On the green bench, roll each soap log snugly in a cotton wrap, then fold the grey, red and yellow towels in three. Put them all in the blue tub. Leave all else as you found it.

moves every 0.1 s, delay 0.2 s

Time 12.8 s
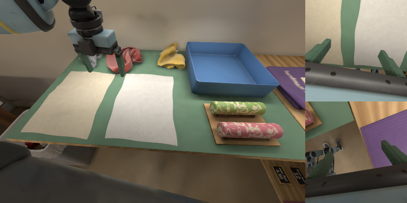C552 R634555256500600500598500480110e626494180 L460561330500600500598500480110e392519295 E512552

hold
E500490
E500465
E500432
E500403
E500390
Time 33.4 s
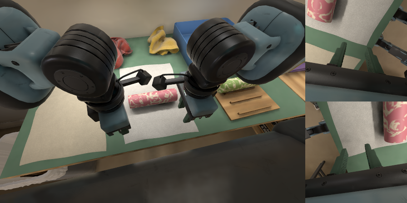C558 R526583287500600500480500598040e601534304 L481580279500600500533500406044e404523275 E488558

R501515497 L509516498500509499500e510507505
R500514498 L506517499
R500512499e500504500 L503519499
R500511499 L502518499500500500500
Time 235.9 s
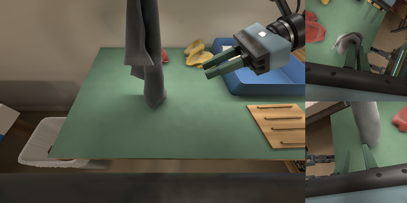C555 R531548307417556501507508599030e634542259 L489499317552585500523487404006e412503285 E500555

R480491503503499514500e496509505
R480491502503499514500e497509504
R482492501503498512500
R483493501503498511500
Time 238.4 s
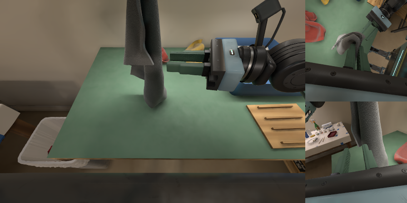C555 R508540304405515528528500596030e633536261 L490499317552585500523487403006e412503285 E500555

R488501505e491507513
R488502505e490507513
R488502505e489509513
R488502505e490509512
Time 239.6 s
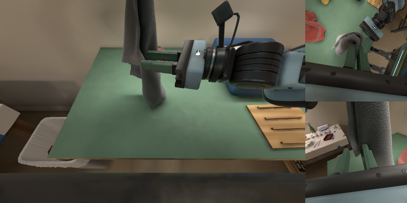C555 R495542308406514531531500595030e622544275 L489499317552585500523487404006e412503285 E500555

hold
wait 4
R500501498500500500489
R501502497
R501502497
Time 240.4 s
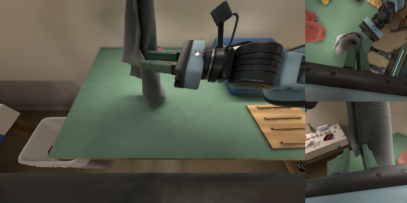C555 R495542308406514531531500595022e622544275 L490499317552585500523487404006e412503285 E500555

R499502497
R498502498
R497502498
R496501499
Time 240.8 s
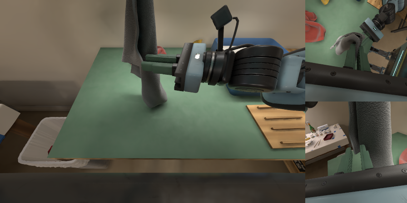C555 R495543307406514531531500595019e621546274 L490499317552585500523487404006e412503285 E500555

R495500500
R496500500
R497500500
R498500500
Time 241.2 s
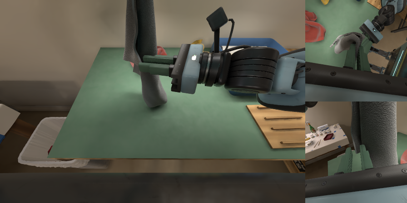C555 R493543307406514531531500595019e620547276 L490499317552585500523487404006e412503285 E500555

hold
hold
hold
hold
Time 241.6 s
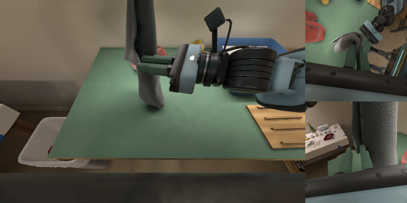C555 R492543307406514531531500595019e619547276 L490499317552585500523487404006e412503285 E500555

hold
hold
hold
hold
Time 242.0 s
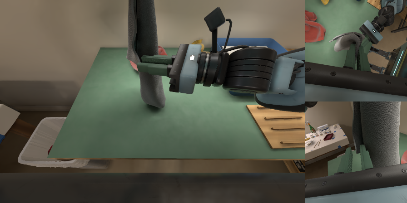C555 R492543307406514531531500595019e619547276 L490499317552585500523487404006e412503285 E500555

hold
hold
hold
hold
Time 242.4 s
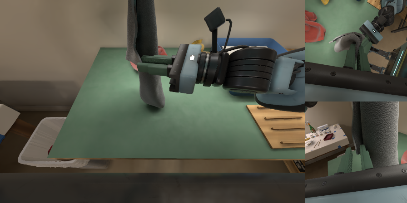C555 R492543307406514531531500595019e619547276 L490499317552585500523487404006e412503285 E500555

hold
hold
hold
hold
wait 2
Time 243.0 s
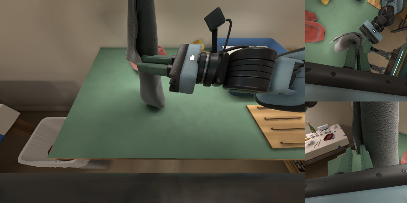C555 R492543307406514531531500595019e619547276 L490499317552585500523487404006e412503285 E500555

hold
L500500500500499499500
L501500499500497499500
L501500499500494500500
L502499499501492500500
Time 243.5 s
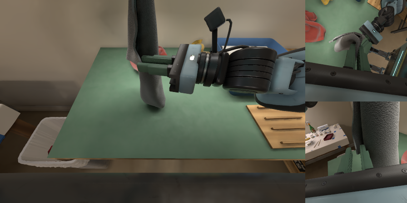C555 R492543307406514531531500595019e619547276 L490499316553585501525486404006e411503285 E500555

L502499499501492500500
L502500498500491500500
L503500499500490500500
L502500499500490500500
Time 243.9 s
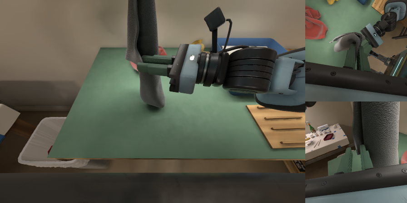C555 R492543307406514531531500595019e619547276 L491499316552585509537487408006e410502284 E500555

L502499499500490500500
L502500498500490500500
L502500498500490500500
L502500499500491500500
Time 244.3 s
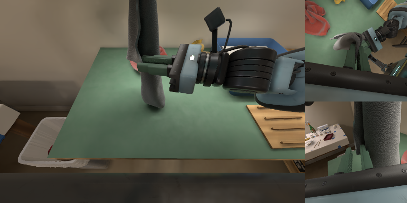C555 R492543307406514531531500595019e619547276 L492499315550585516550487415006e409500283 E500555

L502499499500491500500
L501500499500491500500
L501500499500493500500
L501500499500495500500e499495496
